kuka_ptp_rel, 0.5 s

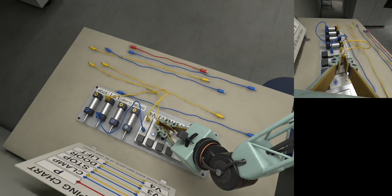R joints -57 56 90 -70 48 132, 728 646 79, 68 -24 -70, -32 -95 1, 12. Torso joints 145. Camera 647 814 839, 22 -31 -92, -90 -43 -8

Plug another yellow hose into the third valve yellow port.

PTP_REL {A1 -0.04, A2 -0.49, A3 -0.01, A4 0.54, A5 0.39, A6 -0.63}
GRIP(23.4)
